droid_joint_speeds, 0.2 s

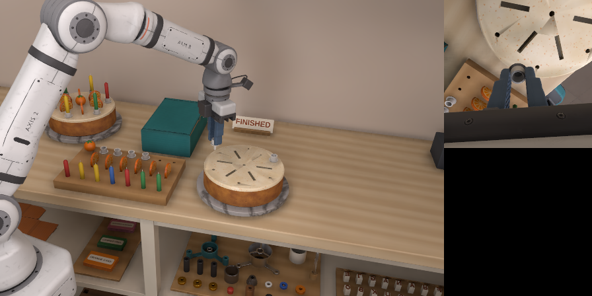R joints 28 29 88 0 63 5, 564 -270 153, -1 1 -100, -55 -83 0, 18. Torso joints 472. Base. Camera -398 -674 752, 80 32 -52, 39 -92 4

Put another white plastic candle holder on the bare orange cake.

[0.34, 0.24, -0.46, 0.00, 0.22, -0.34, 1.00, 0.000, 0.000, 0.000, 0.00]
